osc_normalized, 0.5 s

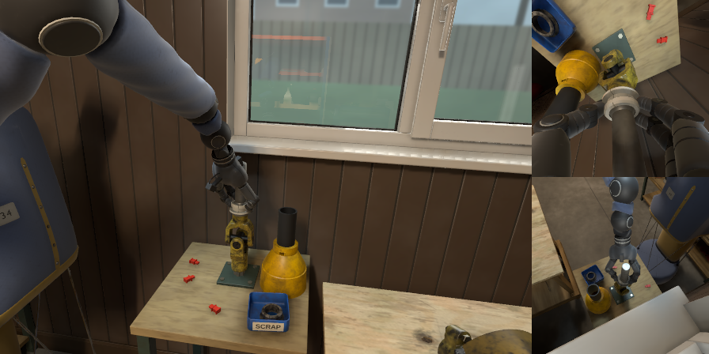R 646 238 960, 19 44 -88, -81 58 12, 46, tips 0 -34 175, 15 35 177, -15 34 177. Base. Camera 768 -661 1340, -5 95 -31, 100 7 4

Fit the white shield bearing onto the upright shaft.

[0.001, -0.002, 0.066, -0.015, -0.023, 0.002, 0.59, 0.000, 0.006, -0.005, 0.000, 0.000, 0.000, 0.000, 0.000, 0.000, 0.000, 0.000, 0.000]
